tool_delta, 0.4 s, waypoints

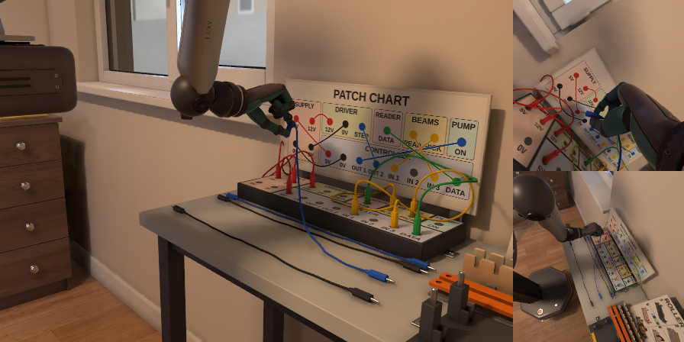R 65 159 992, 67 70 25, 41 -63 66, 1, tips 17 35 124, 16 59 125, 7 44 65, -10 42 58, -21 41 53. Base. Camera 332, 0 25 97, 100 -1 0

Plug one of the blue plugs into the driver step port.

R451514527516471483499t500504499i500495499m500500501r500500501l500500500
